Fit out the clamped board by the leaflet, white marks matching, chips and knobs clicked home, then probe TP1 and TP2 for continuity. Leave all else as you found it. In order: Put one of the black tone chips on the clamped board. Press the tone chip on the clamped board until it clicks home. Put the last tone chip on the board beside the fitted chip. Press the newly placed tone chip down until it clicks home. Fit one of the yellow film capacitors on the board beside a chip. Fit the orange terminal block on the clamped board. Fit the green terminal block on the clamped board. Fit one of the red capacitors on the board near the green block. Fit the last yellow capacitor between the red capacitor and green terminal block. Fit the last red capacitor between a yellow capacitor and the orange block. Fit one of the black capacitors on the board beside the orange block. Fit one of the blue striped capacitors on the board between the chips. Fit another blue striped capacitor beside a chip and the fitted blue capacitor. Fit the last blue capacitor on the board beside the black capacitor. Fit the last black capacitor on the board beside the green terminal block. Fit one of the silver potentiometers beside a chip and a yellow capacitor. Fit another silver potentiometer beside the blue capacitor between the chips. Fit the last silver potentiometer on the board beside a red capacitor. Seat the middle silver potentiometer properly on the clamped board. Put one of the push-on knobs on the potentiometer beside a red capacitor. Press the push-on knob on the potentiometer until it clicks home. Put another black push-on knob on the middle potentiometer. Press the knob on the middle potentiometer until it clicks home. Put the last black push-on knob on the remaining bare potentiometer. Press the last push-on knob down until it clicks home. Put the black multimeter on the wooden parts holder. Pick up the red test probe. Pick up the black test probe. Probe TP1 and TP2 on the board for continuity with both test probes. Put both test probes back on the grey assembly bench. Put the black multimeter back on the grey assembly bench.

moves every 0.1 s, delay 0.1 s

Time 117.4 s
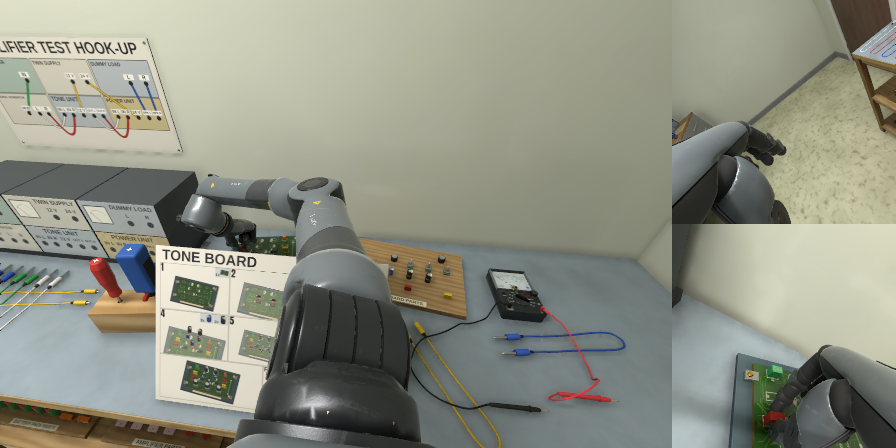C536 R432642416502600500545499589000t516535624i524557625m506545563r486543556e495566354 L371554181499600500599501489096t517513622i529394623m506393625r482393621e443555116 E417535

Rt500495500
Rt500495500
Ri500501500
hold
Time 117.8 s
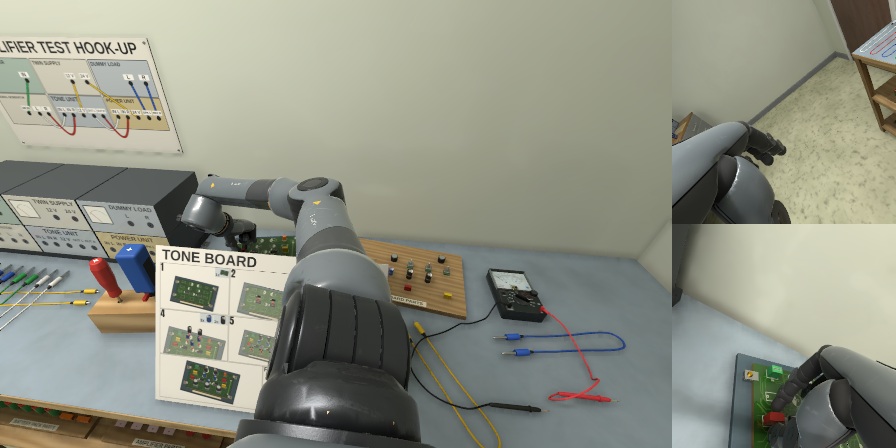C536 R432642416502600500545499589005t516531623i525560625m506545563r486543556e495566354 L371554181499600500599501489096t517513622i529394623m506393625r482393621e443555116 E417535

hold
R500500500
R500496500
R500491500
R500486500t501502500i500501500m500499505r500499504
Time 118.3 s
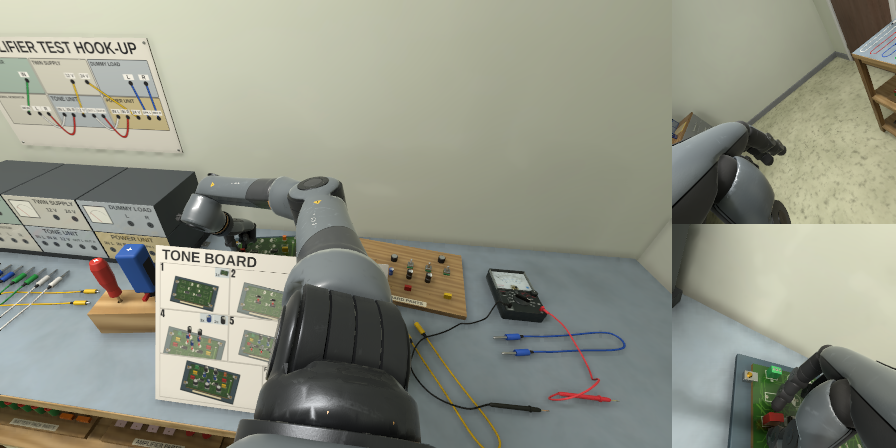C536 R432641416502600500545499589007t516530623i525561625m506545563r486543556e495566354 L371554181499600500599501489096t517513622i529394623m506393625r482393621e443555116 E417535

R500485500m500498507r500498506
R501490500m500499508r500497507
Rm500500506r500499506
R500500500m500501505r500500504
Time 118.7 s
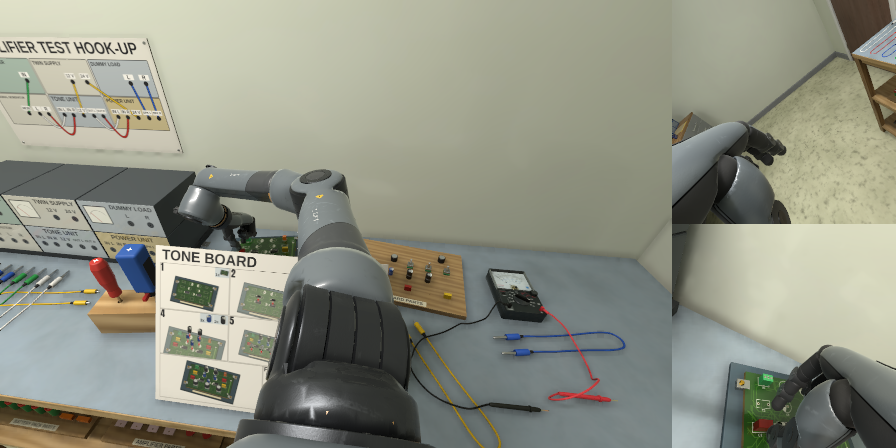C536 R432636416502600500545499589005t516531623i525561625m506543571r487540563e496563355 L371554181499600500599501489096t517513622i529394623m506393625r482393621e443555116 E417535

hold
Rr500500502
Rm500500501r500500501e499493500
Re497488500
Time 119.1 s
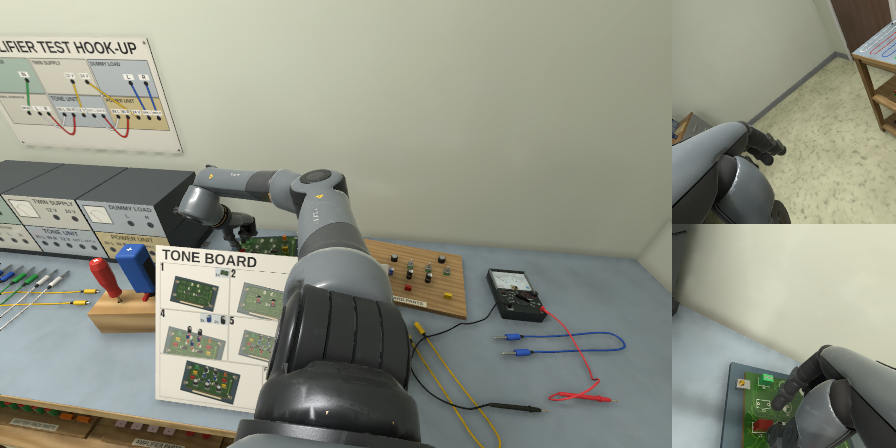C536 R432637416502600500545499589005t516532623i525562625m506544574r487540566e496563354 L371554181499600500599501489096t517513622i529394623m506393625r482393621e443555116 E417535

Re496486500
Re496488500
Re495488501
Re494489500
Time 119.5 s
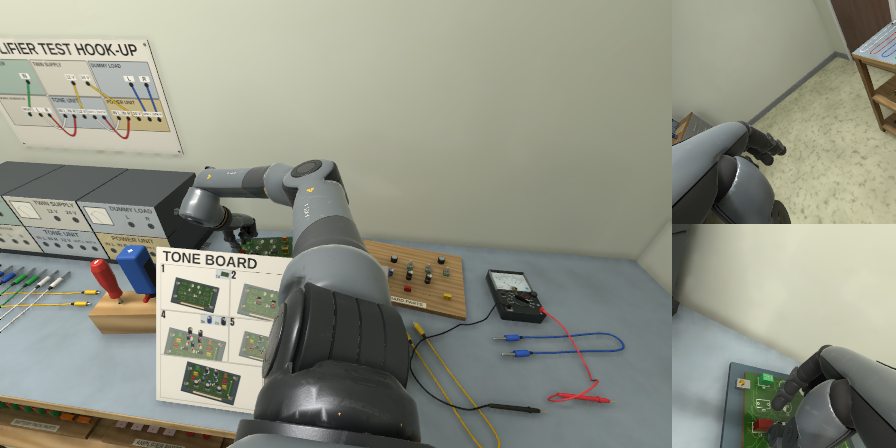C536 R432637416502600500545499589005t516532623i525562625m506544575r487540567e494559355 L371555181499600500599501489096t517513622i529394623m506393625r482393621e443555116 E417535

Re495490500 Le500499499
Re496489500
R501500500e496492499 Le500501499
hold
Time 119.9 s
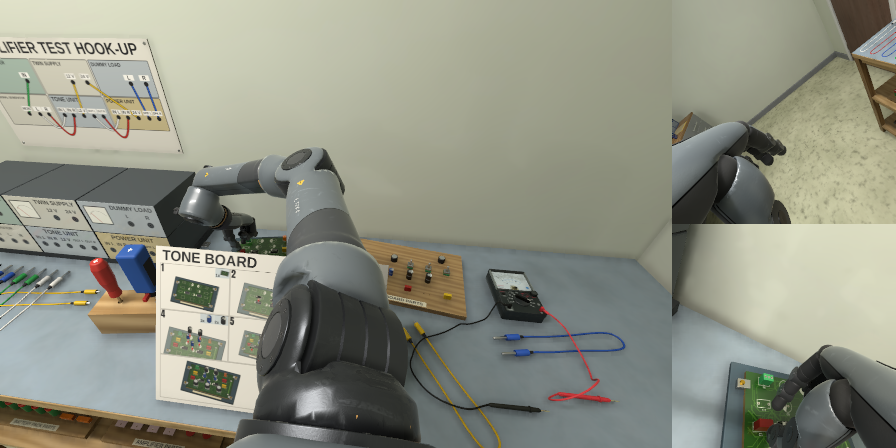C536 R432637416502600500545499589005t516532623i525562625m506544575r487540567e492554354 L371554181499600500599501489096t517513622i529394623m506393625r482393621e443554116 E417535

R500499500
hold
hold
R511498497500504500500
R523496493500508500500
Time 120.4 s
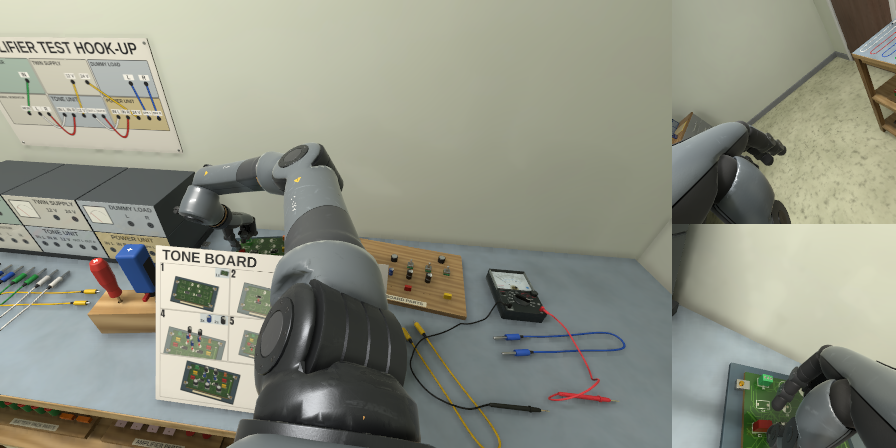C536 R432636416502600500545499589005t516532623i525562625m506544575r487540567e491552354 L371554181499600500599501489096t517513622i529394623m506393625r482393621e443554116 E417535

R535494489501512500500
R543493486501515500500
R549492485500517500500
R551493484500518500500
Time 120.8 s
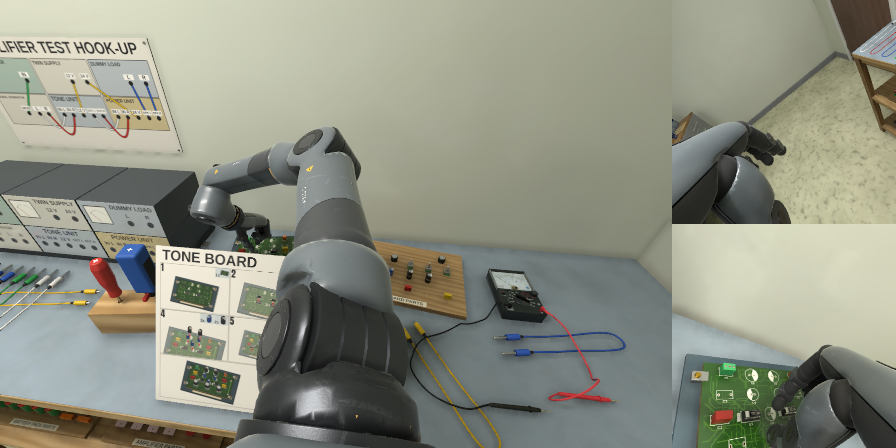C536 R445634412502600501559498581005t516532623i525562625m506544575r487540567e499545354 L371554181499600500599501489096t517513622i529394623m506393625r482393621e443554116 E417535

R551494483500519500500
R552494483499519500500
R552494484499519500500
R552495484500519500500
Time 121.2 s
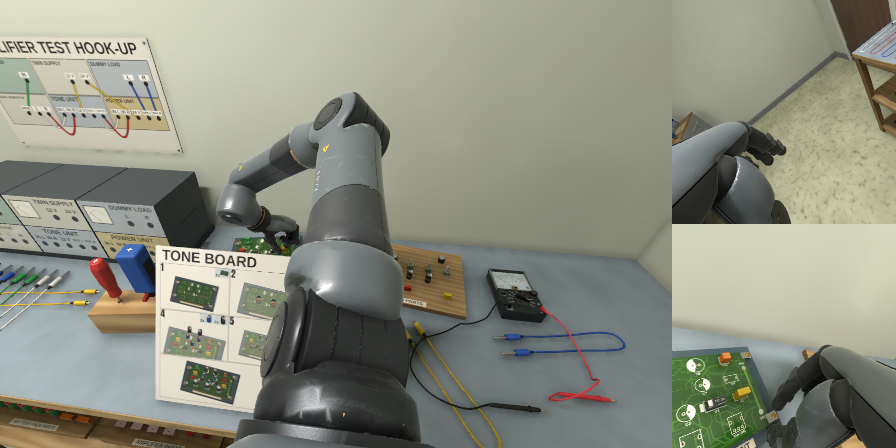C536 R467632405502600501579498562005t516532623i525562625m506544575r487540567e508533351 L371554181500600500599501489096t517513622i529394623m506393625r482393621e443554116 E417535

R552496483500519500500
R553497483499519500500
R553498484499519499500
R552498484500519499500e511485489
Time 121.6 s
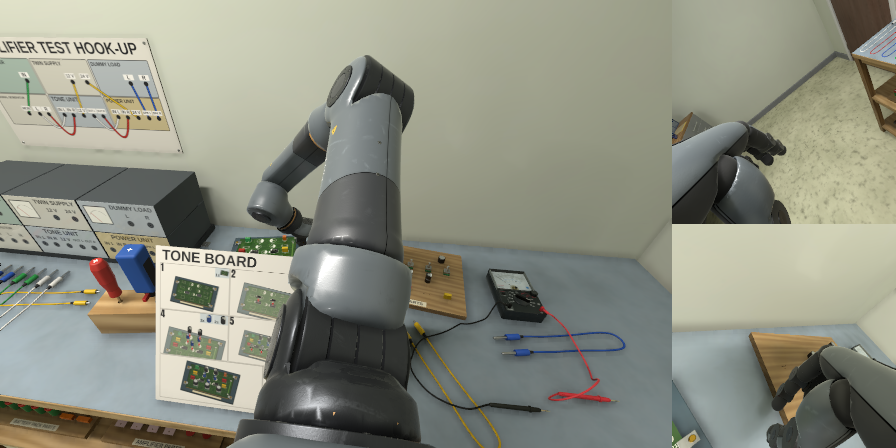C536 R490630398502600501593498537005t516532623i525562625m506544575r487540567e513522346 L371554181499600500599501489096t517513622i529394623m506393625r482393621e443554116 E417535

R552499483500519500500
R552499483500518500500
R552500483500518499500
R552501483500519499500
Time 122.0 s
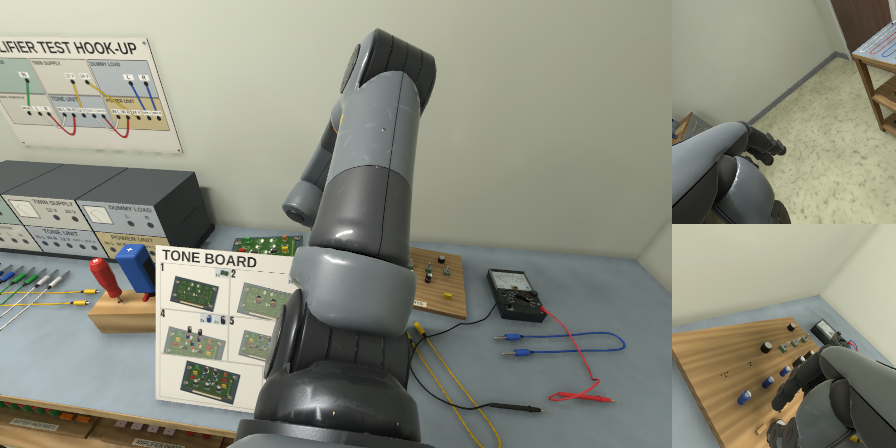C536 R512630391502600501599497510005t516532623i525562625m506544575r487540567e517515341 L371554181499600500599501489096t517513622i529394623m506393625r482393621e443554116 E417535

R552502484499518500500
R552502484499518500500
R552502484500518499500
R552503483500518499500
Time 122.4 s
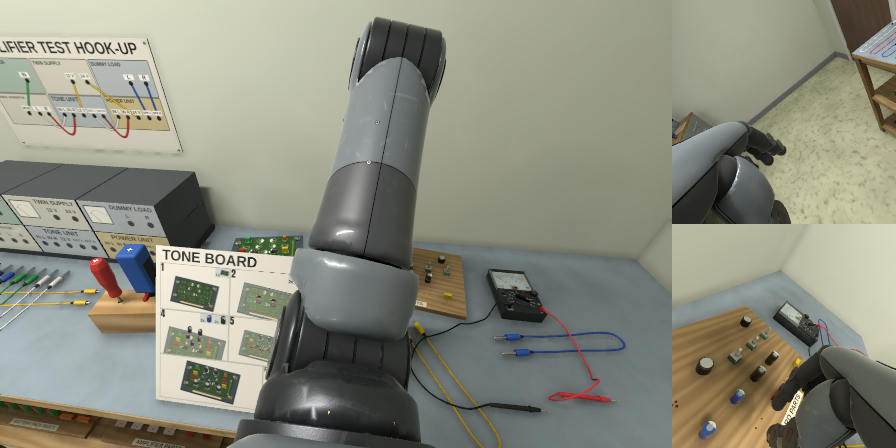C536 R535631384503600500598497482005t516532623i525562625m506544575r487540567e519512338 L371554181499600500599501489096t517513622i529394623m506393625r482393621e443554116 E417535

R551504483500518499500e507505501
R550505483500518499500
R548506485500517500500
R543507486500515500500
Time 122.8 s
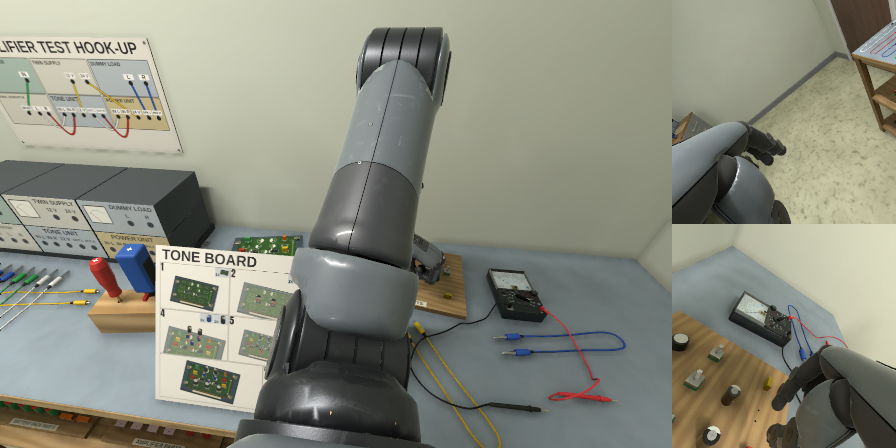C536 R557632377504600499590496456005t516532623i525562625m506544575r487540567e521514339 L371554181499600500599501489096t517513622i529394623m506393625r482393621e443554116 E417535

R527512491500510499500
R513515496e494515512
R504511499500501500500e494510508
hold
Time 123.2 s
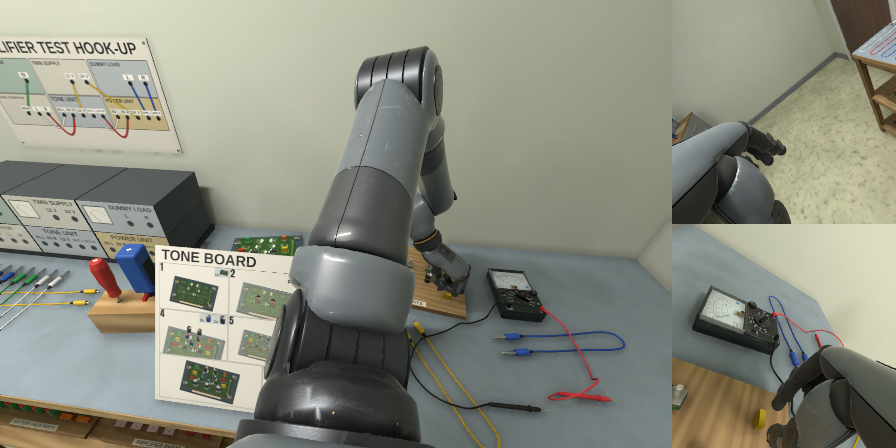C536 R570638373504600498582496443005t516532623i525562625m506544575r487540567e520520343 L371554181499600500599501489096t517513622i529394623m506393625r482393621e442554116 E417535

hold
hold
Rt500497500i500502499
Rt500493500i500506499
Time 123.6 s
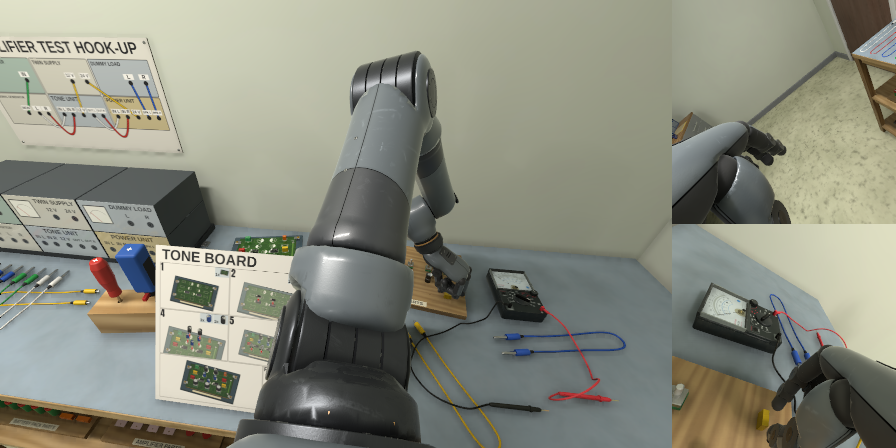C536 R570638373504600498582496442005t516532623i525562625m506544575r487540567e520520344 L371554181499600500599501489096t517513622i529394623m506393625r482393621e443554116 E417535

hold
hold
R500501500i500502501
R501506500
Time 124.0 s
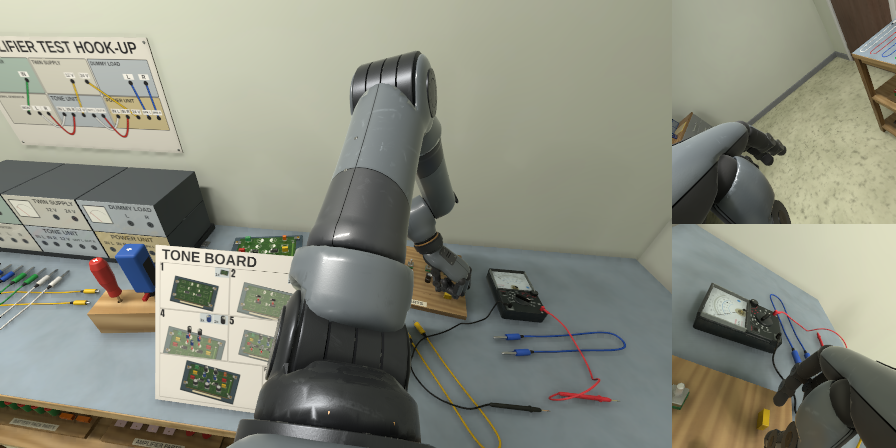C536 R570639373504600498582496442014t516525623i525567624m506544575r487540567e520520343 L371554181499600500599501489096t517513622i529394623m506393625r482393621e443554116 E417535

R502511501
R501511501
R501508500
Re496503503
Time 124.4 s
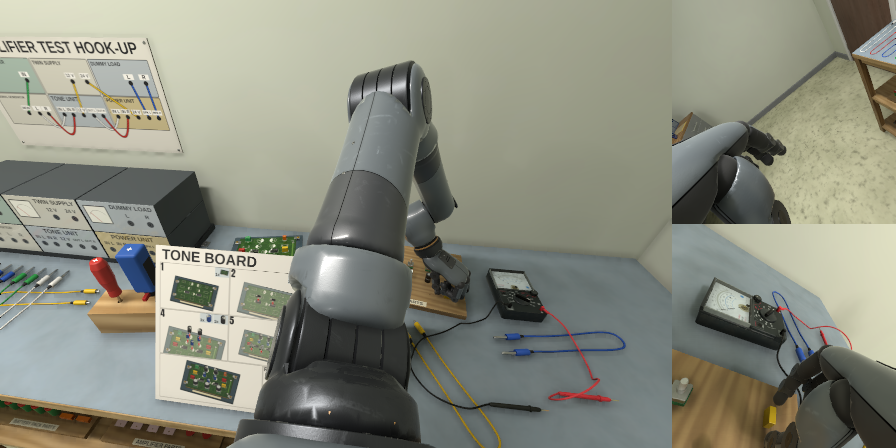C536 R571642373504600498582496442015t516525623i525568625m506544575r487540567e519524345 L371554181499600500599501489096t517513622i529394623m506393625r482393621e443554116 E417535

hold
hold
hold
R500500500t501503500i500496499
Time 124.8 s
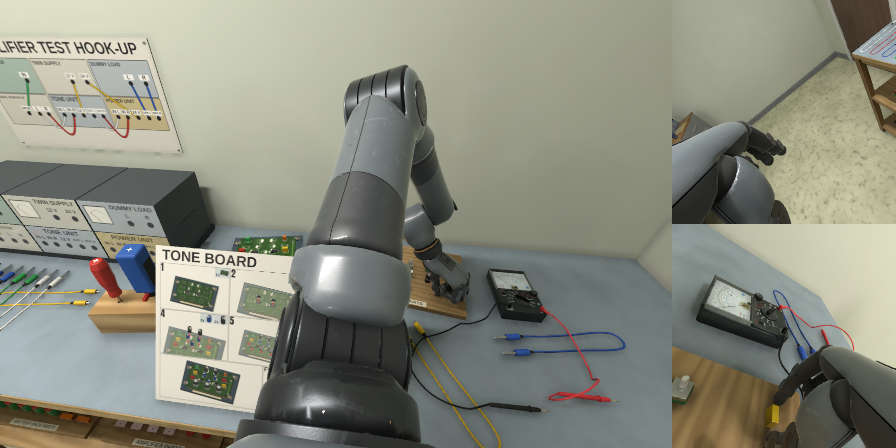C536 R571643373504600498582496442015t516525623i525568625m506544575r487540567e518525346 L371554181499600500599501489096t517513622i529394623m506393625r482393621e443554116 E417535

Rt500505500i499494499
Ri499494500
Rt500504500
Rt500503500i500501500
Rt500503500
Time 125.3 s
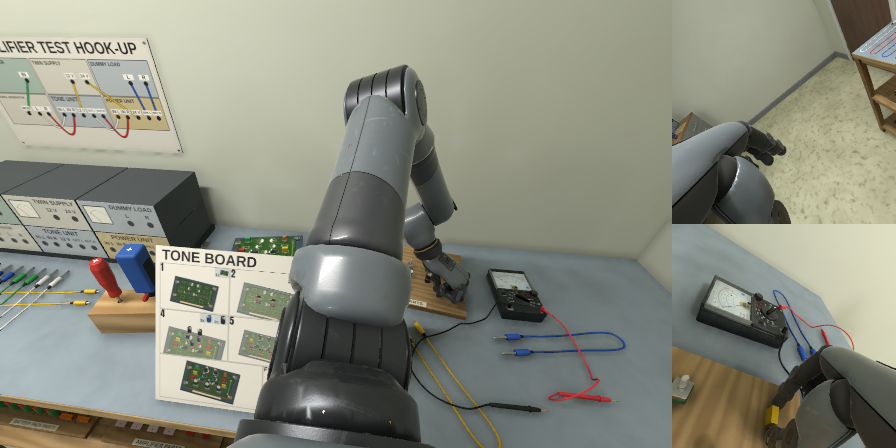C536 R571643373504600498582496442007t517530623i525563625m506544575r487540567e518524346 L371554181499600500599501489096t517513622i529394623m506393625r482393621e443554116 E417535

Rt500503500
Rt500504500
R500500500t500504500
Rt500501500i500498500
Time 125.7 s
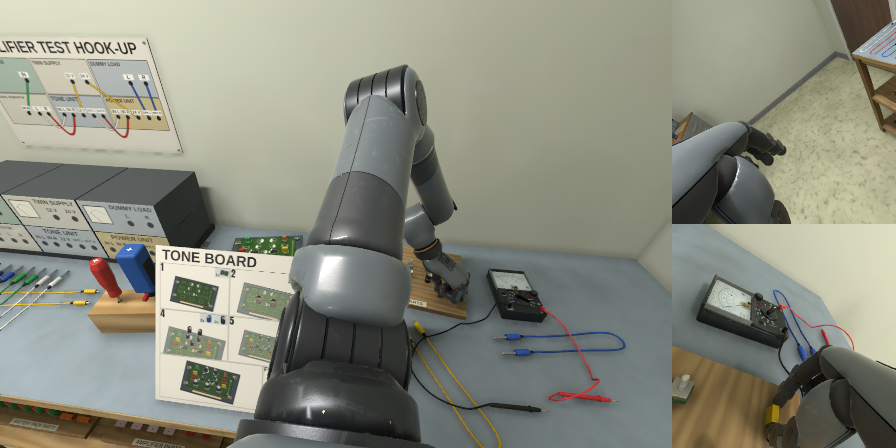C536 R571643373504600498582496442005t517533623i525565625m506544575r487540567e518524346 L371554181499600500599501489096t517513622i529394623m506393625r482393621e443554116 E417535

Rt501504498i500493498m500500499r500500499
Rt501509497i499488496m500500497r500500497
Rt502511496i499488496
Rt502511497m500500497r500500497
